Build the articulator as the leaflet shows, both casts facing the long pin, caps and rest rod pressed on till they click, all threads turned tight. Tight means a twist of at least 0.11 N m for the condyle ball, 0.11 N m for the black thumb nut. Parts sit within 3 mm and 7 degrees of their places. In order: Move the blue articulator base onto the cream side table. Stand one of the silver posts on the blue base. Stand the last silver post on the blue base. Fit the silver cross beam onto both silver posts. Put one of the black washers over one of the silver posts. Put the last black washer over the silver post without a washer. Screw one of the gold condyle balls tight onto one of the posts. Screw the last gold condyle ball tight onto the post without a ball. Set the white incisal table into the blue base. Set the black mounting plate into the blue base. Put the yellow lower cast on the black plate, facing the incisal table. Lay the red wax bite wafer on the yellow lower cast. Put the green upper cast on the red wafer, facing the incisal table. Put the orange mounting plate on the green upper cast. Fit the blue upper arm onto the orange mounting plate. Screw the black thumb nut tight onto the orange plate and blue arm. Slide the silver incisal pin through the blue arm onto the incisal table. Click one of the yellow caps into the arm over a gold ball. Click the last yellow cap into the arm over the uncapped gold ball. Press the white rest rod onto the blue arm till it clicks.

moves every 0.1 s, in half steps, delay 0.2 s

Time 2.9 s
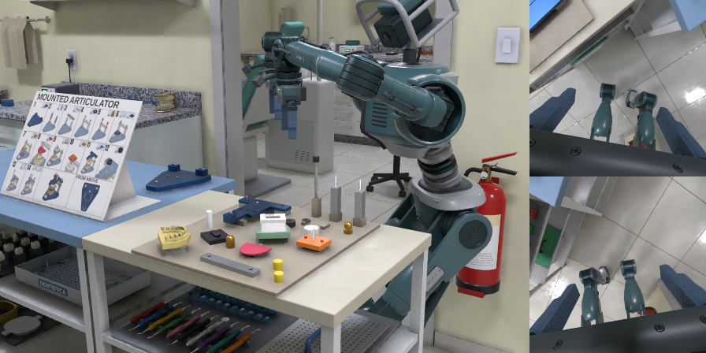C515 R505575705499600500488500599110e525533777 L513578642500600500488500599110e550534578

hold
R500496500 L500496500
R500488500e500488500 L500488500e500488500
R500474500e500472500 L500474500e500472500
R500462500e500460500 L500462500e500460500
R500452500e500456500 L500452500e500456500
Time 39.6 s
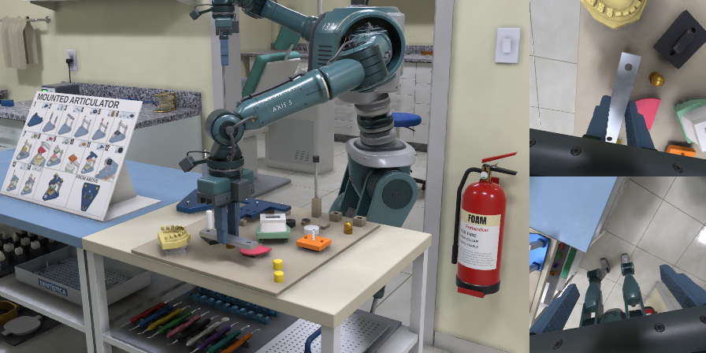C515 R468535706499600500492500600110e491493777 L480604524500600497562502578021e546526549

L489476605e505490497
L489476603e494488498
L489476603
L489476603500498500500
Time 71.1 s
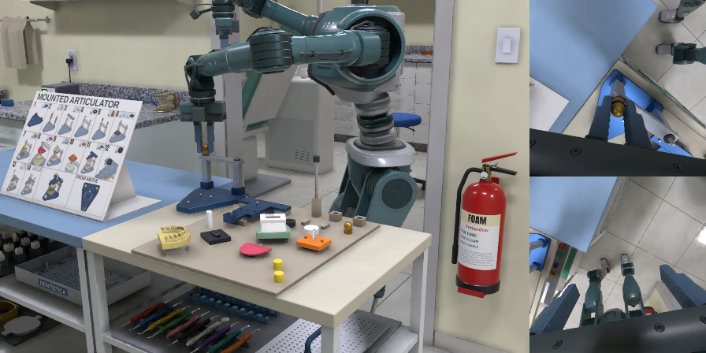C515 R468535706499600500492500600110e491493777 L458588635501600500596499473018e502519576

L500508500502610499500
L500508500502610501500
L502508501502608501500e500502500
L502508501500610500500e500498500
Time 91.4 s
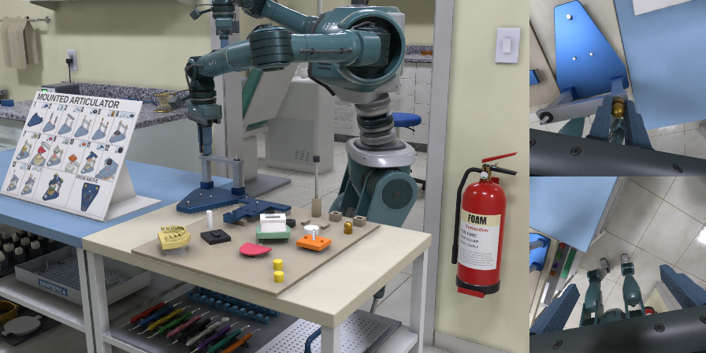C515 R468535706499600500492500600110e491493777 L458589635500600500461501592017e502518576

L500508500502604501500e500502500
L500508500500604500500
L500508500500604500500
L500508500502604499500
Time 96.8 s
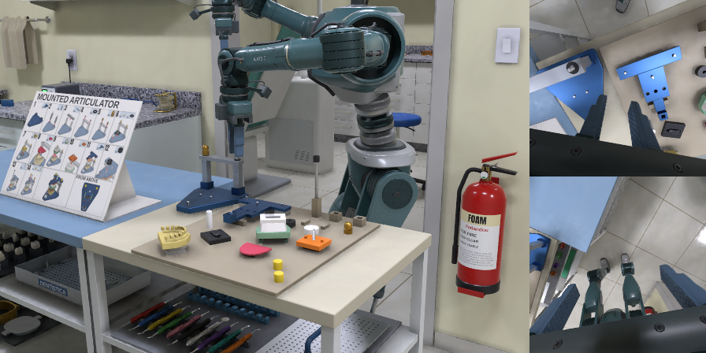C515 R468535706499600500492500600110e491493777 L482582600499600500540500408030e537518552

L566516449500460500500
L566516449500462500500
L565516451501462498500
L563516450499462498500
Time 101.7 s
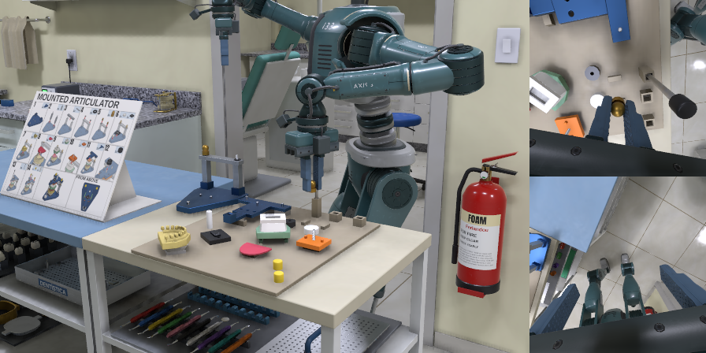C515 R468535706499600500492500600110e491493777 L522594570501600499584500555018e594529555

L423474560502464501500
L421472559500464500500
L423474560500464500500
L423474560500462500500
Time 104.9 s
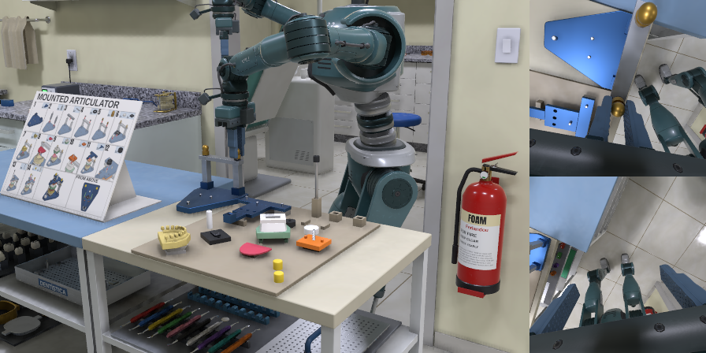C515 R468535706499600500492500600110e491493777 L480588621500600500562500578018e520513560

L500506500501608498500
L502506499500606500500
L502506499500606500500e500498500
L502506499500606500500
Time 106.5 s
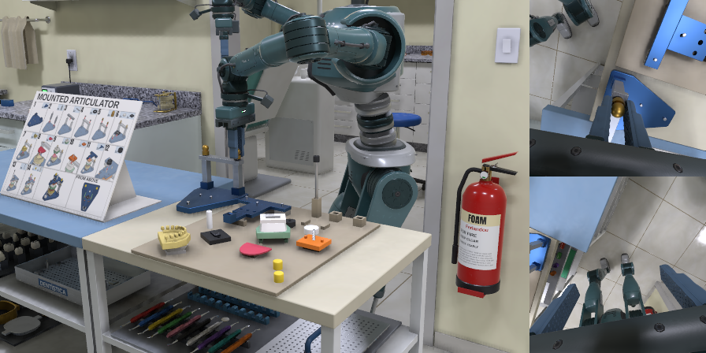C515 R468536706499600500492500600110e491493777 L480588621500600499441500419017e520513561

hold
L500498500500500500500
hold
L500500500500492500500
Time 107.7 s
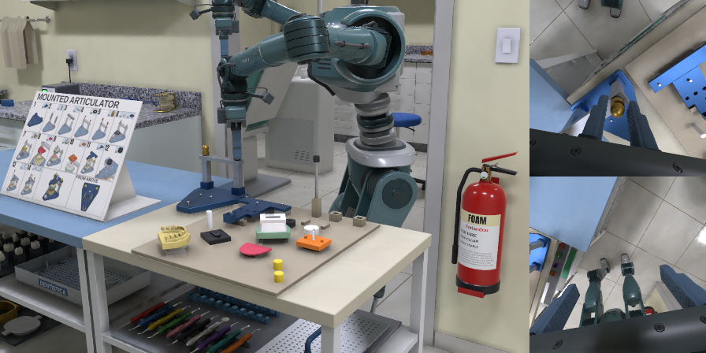C515 R468535706499600500492500600110e491493777 L480588621501600499517499401027e520513560

L500500500498394499500
L500502500500394500500
L500500500500394500500e499494502
L500500500500394500500
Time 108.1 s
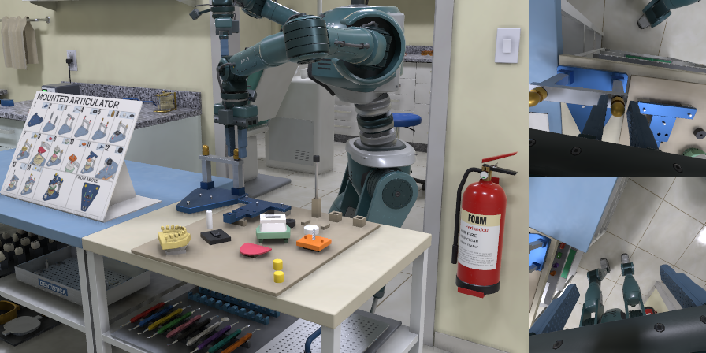C515 R468535706499600500492500600110e491493777 L480588621501600499582499442027e520513561

L500500500498392499500
L502500501498394499500
L500500500500394500500
L500500500500394500500e499494502
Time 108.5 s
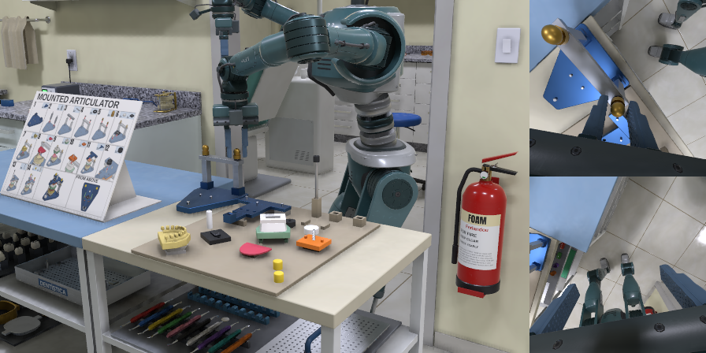C515 R468535706499600500492500600110e491493777 L480588621501600499599499517027e520513561

L500500500500394500500
L500500500498394499500
L500500500498394499500
L500500500500392500500
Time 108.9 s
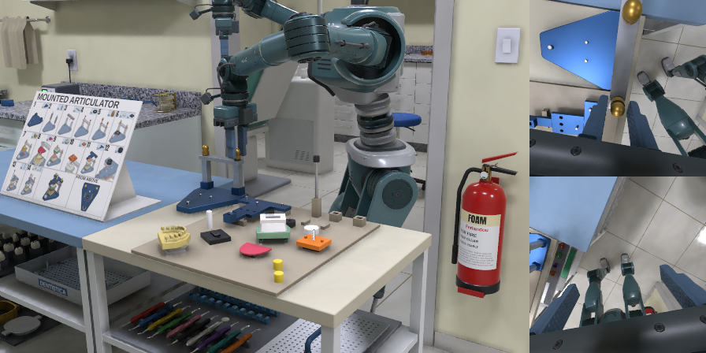C515 R468535706499600500492500600110e491493777 L480588621501600500558500582027e520512561

L500500500500394500500e500500500
L500500500500394500500
L500500500500394500500e499496502
L500500500500394500500
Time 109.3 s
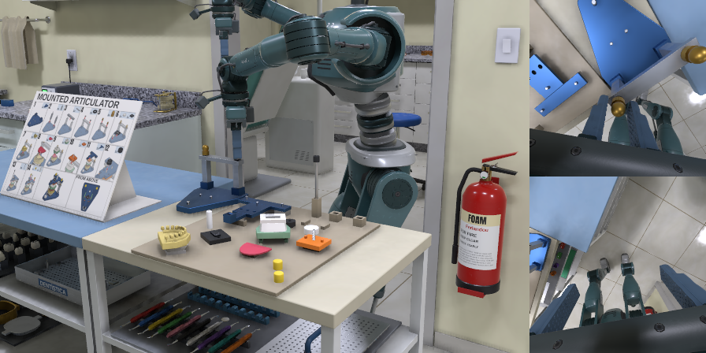C515 R468535706499600500492500600110e491493777 L480588621501600500483501599027e520513560

L500500500498394499500
L500500500498394499500
L500500500500394500500e499498502
L500500500500402500500
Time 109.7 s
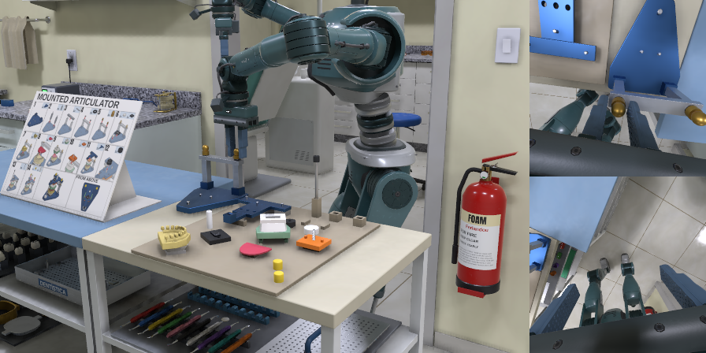C515 R468535706499600500492500600110e491493777 L480588621501600499418501557027e520513560

L500500500500436500500
hold
hold
L500500500500500500473
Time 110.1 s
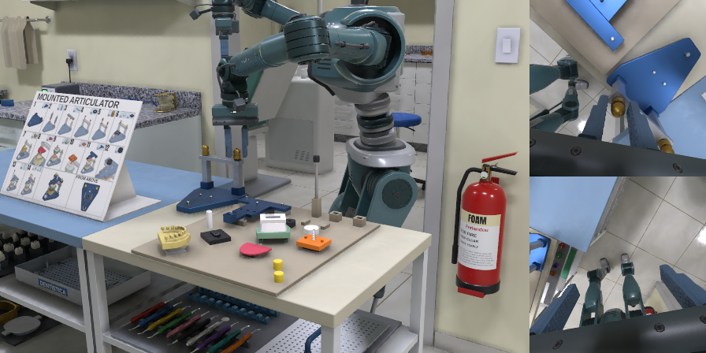C515 R468535706499600500492500600110e491493777 L480588621501600500400501504027e520513560

hold
hold
hold
hold
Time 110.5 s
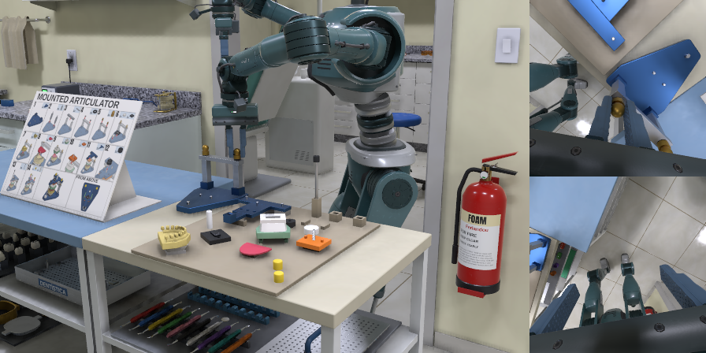C515 R468535706499600500492500600110e491493777 L480588621501600500400501503017e520513560

L500504500
L500508500
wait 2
L500508500500544500500
L500508500500588500500e498498501
L500508500500606500500e498498501
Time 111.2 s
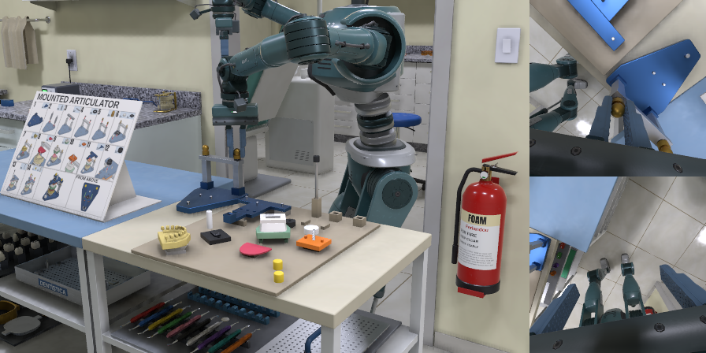C515 R468535706499600500492500600110e491493777 L480588621501600500400501504017e520513560

L500508500500608500500e498502501
L500508500502608501500e499500502
L500508500502608501500
L502508501500608500500
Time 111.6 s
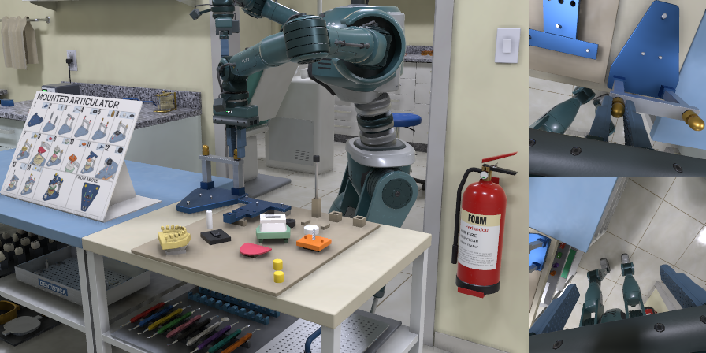C515 R468535706499600500492500600110e491493777 L480588621501600499426501567017e520513561

L502508501500608500500
L500508500501608498500e498502499
L501508498501608498500e498500501
L501508498500606500500e497500503
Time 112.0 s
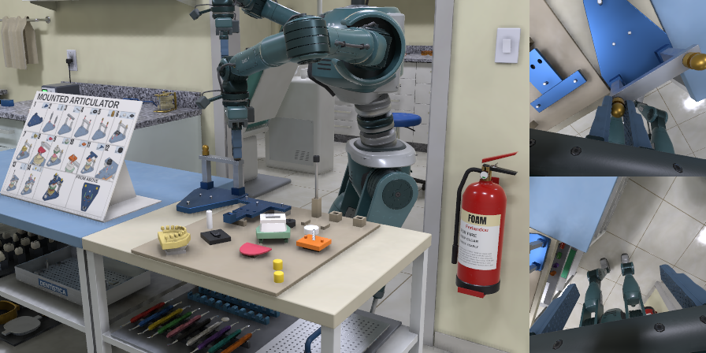C515 R468535706499600500492500600110e491493777 L480588621500600499495501600017e520513560

L502508499500608500500
L501508498500608500500
L501508498501608498500e498498501
L501508498501606498500e497494503
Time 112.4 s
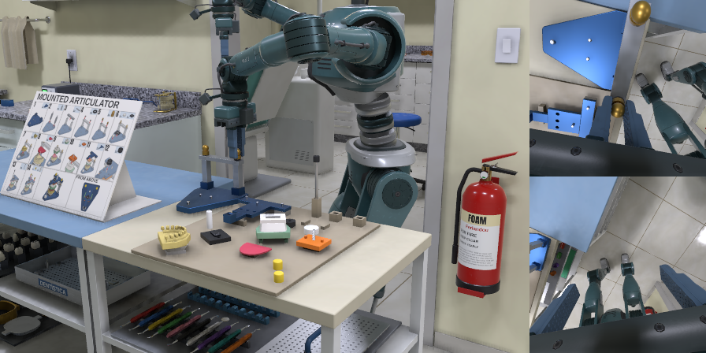C515 R468535706499600500492500600110e491493777 L480588621500600499567500574017e520513561

L501508498500608500500
L501508498500608500500
L501508498500606500500
L501508498500606500500e500502500
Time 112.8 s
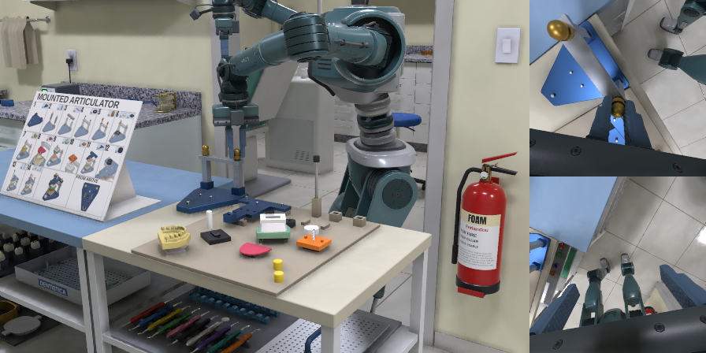C515 R468536706499600500492500600110e491493777 L480588621500600499600500505017e520512561

L501508498501608498500e498496501
L501508498501608498500e498500501
L500508500500608500500e501500498
L500508500502608501500e499500502
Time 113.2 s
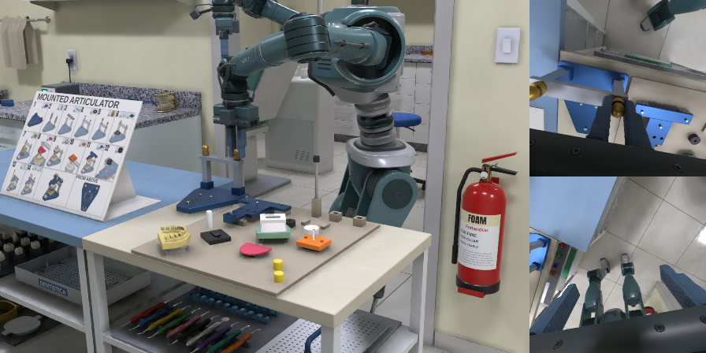C515 R468535706499600500492500600110e491493777 L480588621500600499574499433017e520512561

L500508500501608498500
L500508500501608498500
L501508498502608499500
L501508498502608501500e502500499
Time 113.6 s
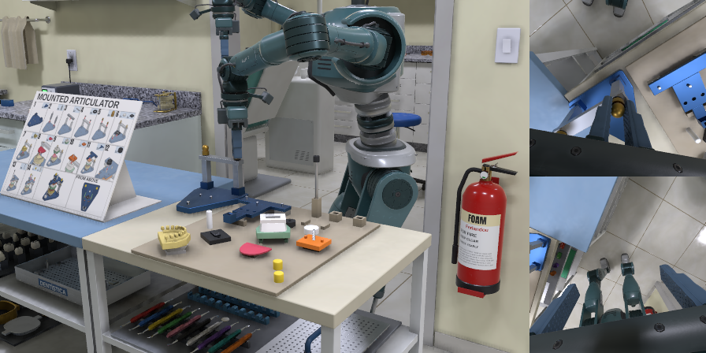C515 R468535706499600500492500600110e491493777 L480588621500600499505499400017e519512561

L500508500502600501500
L500504500500564500500
L500502500501524498510
L500500500
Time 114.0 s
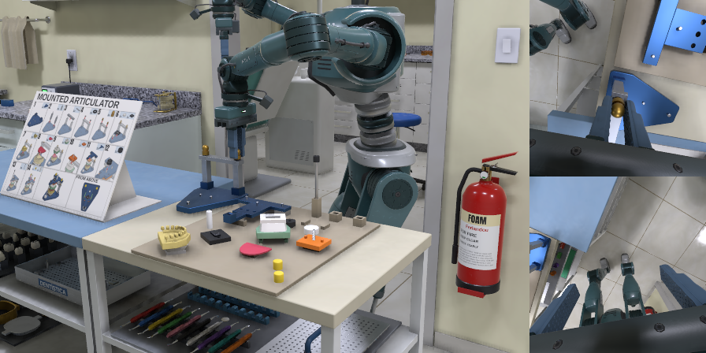C515 R468535706499600500492500600110e491493777 L480588621500600500434500424017e520512561

hold
hold
L500500500500494500500
L500500500500458500500
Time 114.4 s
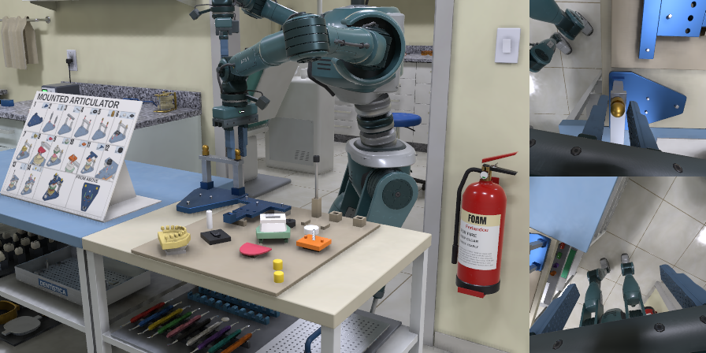C515 R468535706499600500492500600110e491493777 L480588621501600500427500432027e520512561

L500500500500418500500
L500500500498398499500e501496498
L501502498498394499500
L500500500498392499500
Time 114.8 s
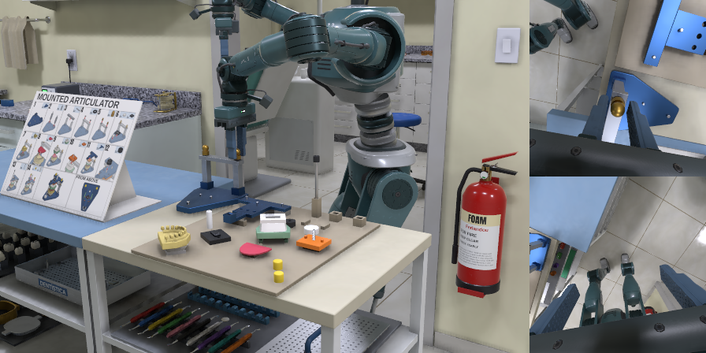C515 R468535706499600500492500600110e491493777 L480588621501600500451500413027e520513561

L500500500500394500500e499496502
L500500500500394500500
L500500500498394499500
L500500500498394499500
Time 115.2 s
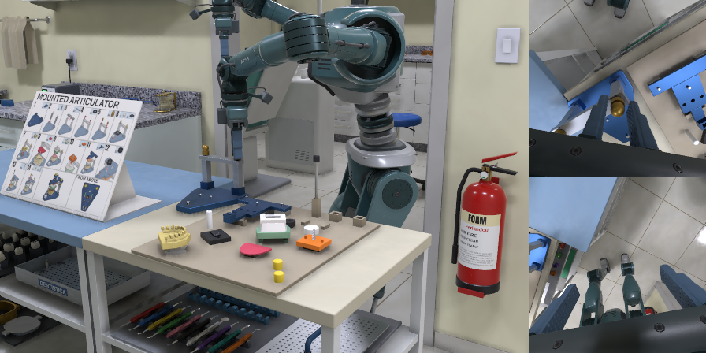C515 R468535706499600500492500600110e491493777 L480588621501600500527500404027e520512561

L500500500498394499500
L502500501500394500500e499498502
L500502500500394500500
L500500500500394500500
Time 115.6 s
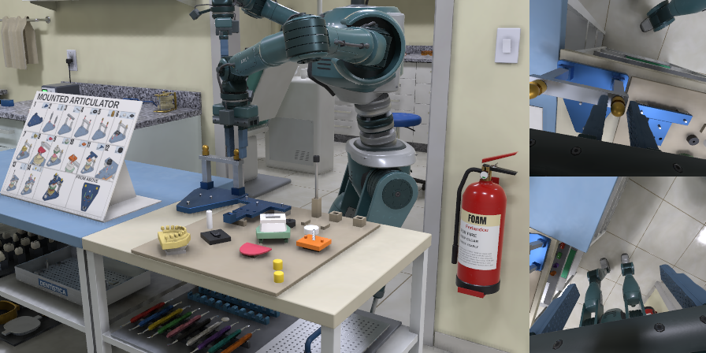C515 R468535706499600500492500600110e491493777 L480588621501600499587499451027e520513561

L500500500498394499500e497498503
L500500500498394499500
L500500500498394499500
L500500500500394500500
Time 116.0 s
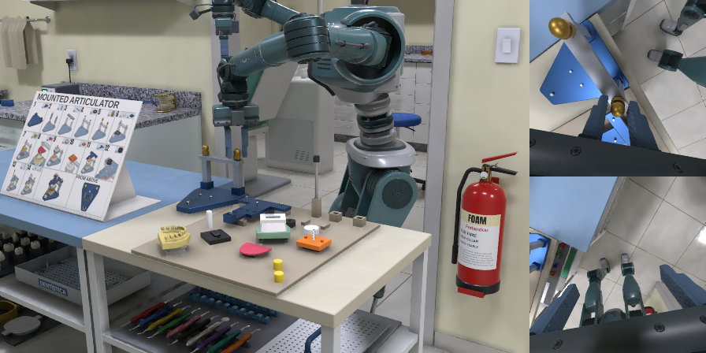C515 R468535706499600500492500600110e491493777 L480588621501600500596499526027e520512561

L500500500500394500500e500500500
L500500500500394500500
L500500500500394500500e499496502
L500502500498394499500
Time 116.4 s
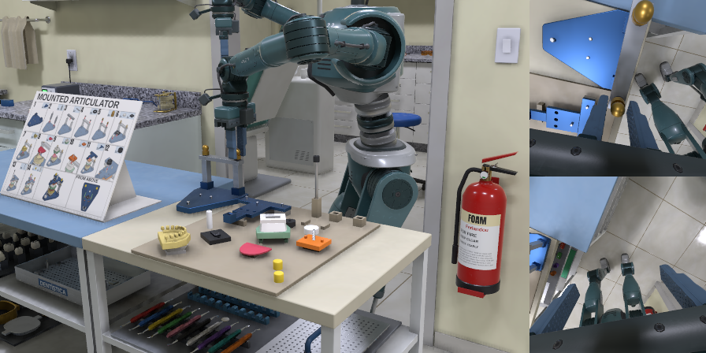C515 R468535706499600500492500600110e491493777 L480588621501600500549500587027e520513561

L500500500498394499500
L500500500500394500500e499500502
L500500500500392500500
L500500500500394500500
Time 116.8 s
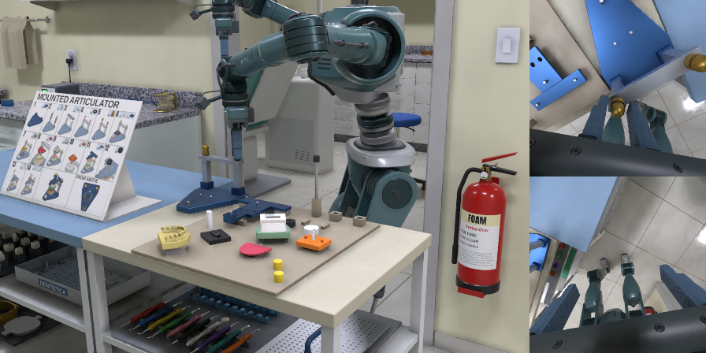C515 R468535706499600500492500600110e491493777 L480588621501600499474501596027e520513561

L500500500500394500500e499498502
L500500500498396499500
L500500500498404499500
L500500500500440500500
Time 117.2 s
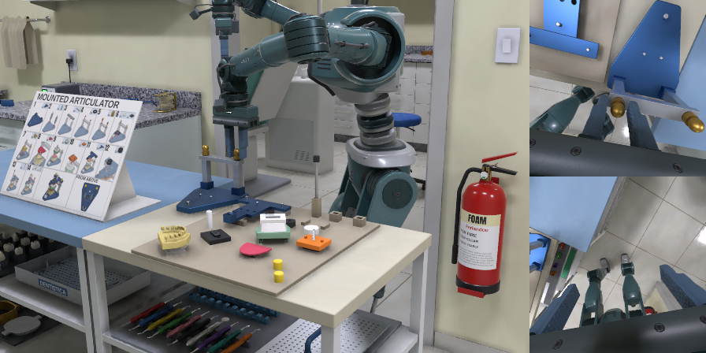C515 R468535706499600500492500600110e491493777 L480588621501600500413501549027e520513561

L500500500500478500500
hold
hold
L500500500500500500473
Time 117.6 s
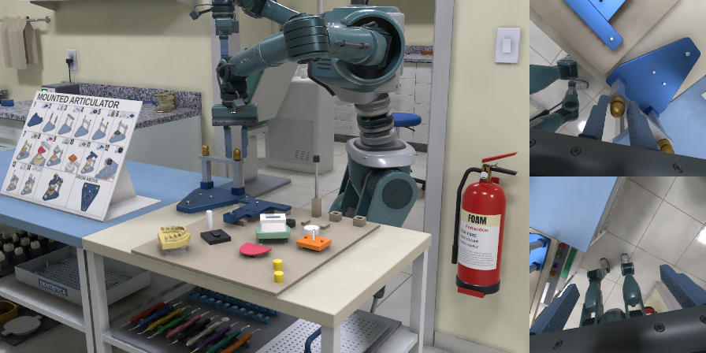C515 R468535706499600500492500600110e491493777 L480588621501600500400501505027e520513561

hold
hold
hold
hold
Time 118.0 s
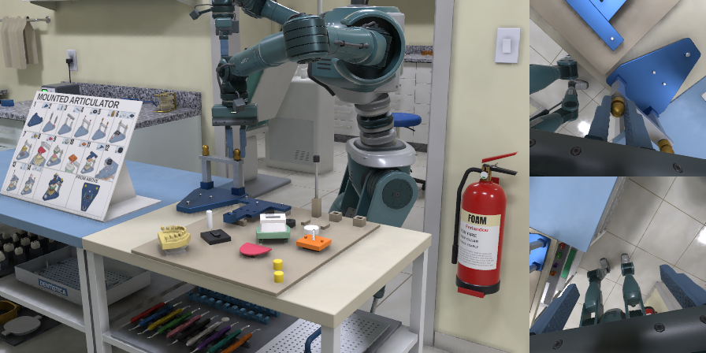C515 R468535706499600500492500600110e491493777 L480588621501600500400501505018e520513561

L500504500
L500508500500508500500
L500508500500544500500
L500508500502584501500e500500500
L500508500502604501500e500500500
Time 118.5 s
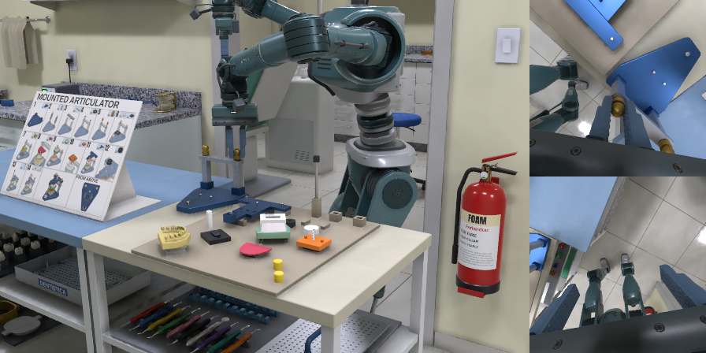C515 R468535706499600500492500600110e491493777 L480588621501600500400501507017e520513561

L500508500500606500500
L500508500500608500500
L500508500502608499500e500500500
L501508498502608499500e499496502
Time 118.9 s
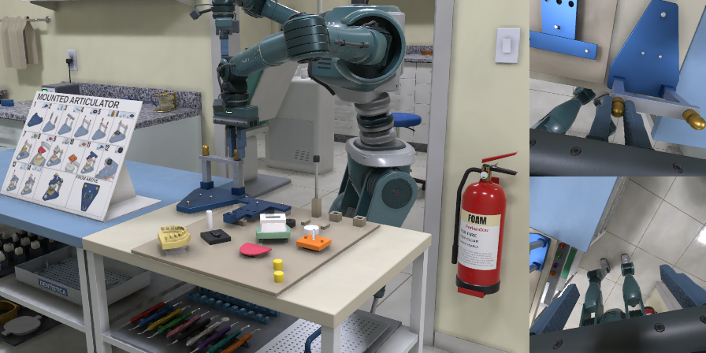C515 R468535706499600500492500600110e491493777 L480588621500600499427501568017e520513561

L500508500500608500500e498500501
L500508500500608500500e498502501
L500508500500608500500e498502501
L500508500502608501500e500504500
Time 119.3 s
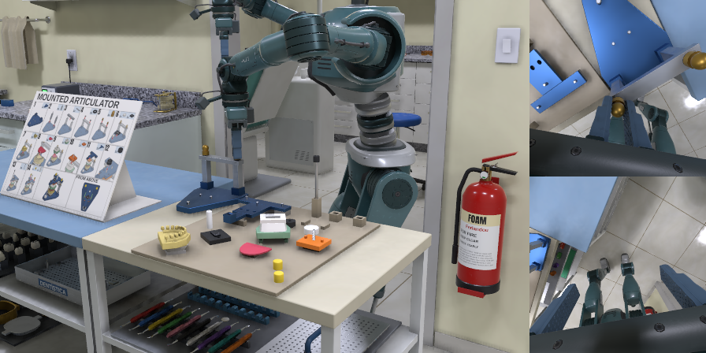C515 R468535706499600500492500600110e491493777 L480588621501600500496501600017e520512561

L500508500502608501500e500504500
L500508500500608500500e497502503
L500508500500608500500e497498503
L500508500501608498500
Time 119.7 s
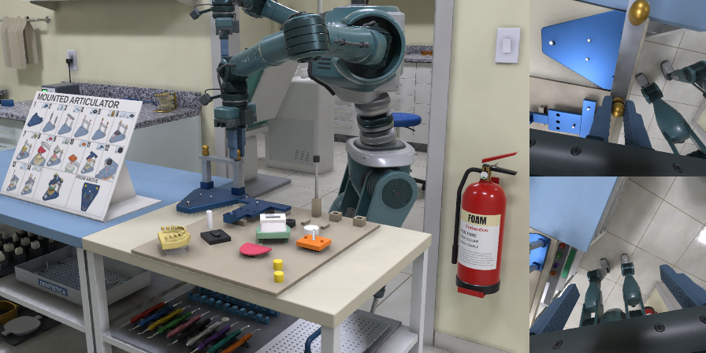C515 R468535706499600500492500600110e491493777 L480588621500600500568500573017e520512561

L500508500501608498500
L500508500502608501500
L502508499502608501500e502500499
L500508500500608500500e498500501
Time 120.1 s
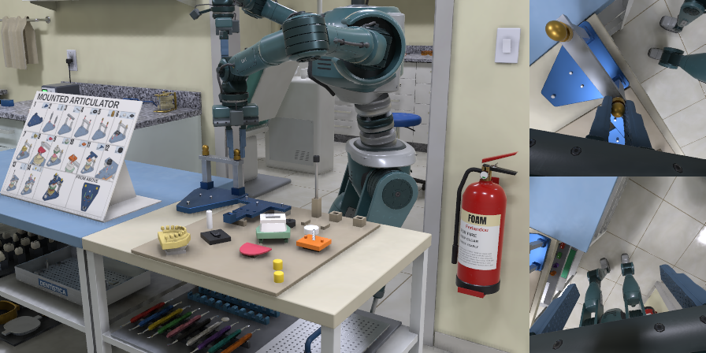C515 R468535706499600500492500600110e491493777 L480588621501600499600499504017e519512561

L500508500501608498500e498498501
L500508500501608498500
L500508500502608501500
L500508500502608501500
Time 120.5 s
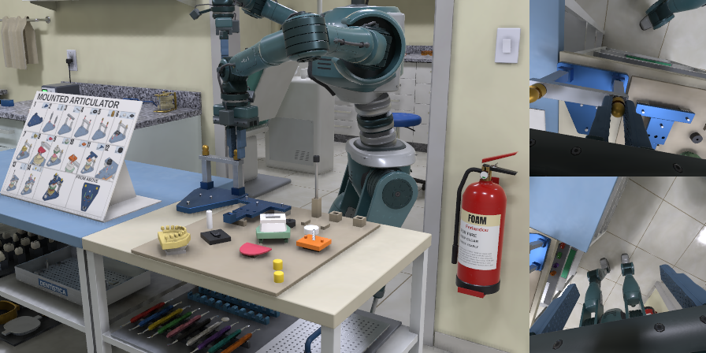C515 R468535706499600500492500600110e491493777 L480588621501600499573499432017e519512561

L500508500500608500500e498500501
L500508500500608500500e498496501
L500508500501608498500
L501508498502608499500
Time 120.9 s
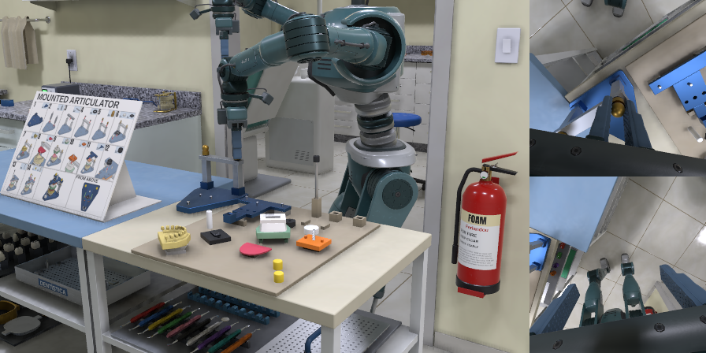C515 R468535706499600500492500600110e491493777 L480588621500600499503499400017e519512561

L501508498502600501500e502502499
L502504501500564500500
L500502500500524500510
L500500500501506498500
